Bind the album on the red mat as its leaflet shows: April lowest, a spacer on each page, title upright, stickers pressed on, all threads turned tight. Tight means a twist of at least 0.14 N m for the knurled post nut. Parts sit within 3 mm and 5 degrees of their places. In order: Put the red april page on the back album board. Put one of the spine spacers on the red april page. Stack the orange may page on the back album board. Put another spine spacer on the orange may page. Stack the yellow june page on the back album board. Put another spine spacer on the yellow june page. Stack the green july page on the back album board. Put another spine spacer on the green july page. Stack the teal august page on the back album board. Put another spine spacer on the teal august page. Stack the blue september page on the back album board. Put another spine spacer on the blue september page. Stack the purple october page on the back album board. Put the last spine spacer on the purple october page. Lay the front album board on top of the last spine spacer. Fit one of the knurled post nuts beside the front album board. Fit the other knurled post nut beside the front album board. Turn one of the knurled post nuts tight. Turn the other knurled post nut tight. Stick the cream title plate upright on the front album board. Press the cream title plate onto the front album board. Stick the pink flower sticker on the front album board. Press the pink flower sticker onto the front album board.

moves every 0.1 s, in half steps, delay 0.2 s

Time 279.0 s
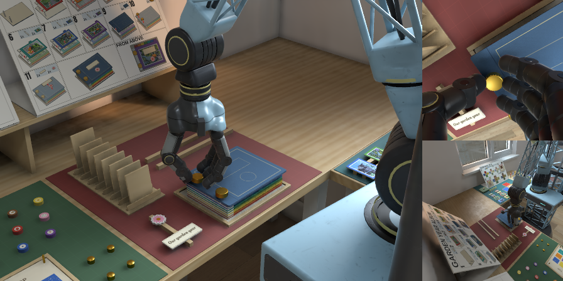C530 R493666508500600499599500515020t500479675i530516676m500523679r470517676e543502464

R500500500500576500500
R501500503500566500500e503498503
R500500500500538500500
R502500501500514500500
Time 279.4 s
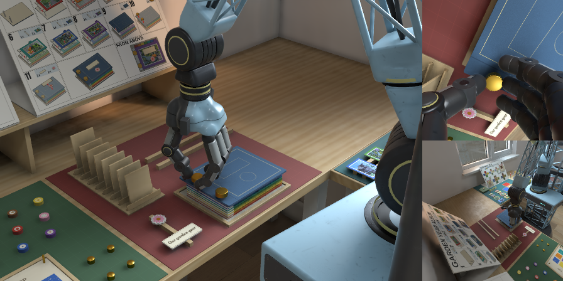C530 R493666508500600499591499458020t500479675i530516676m500523678r470517676e543502464

hold
hold
hold
R500500500500496500500t500503499m500495498
R500500500500492500500t500501500m500499500
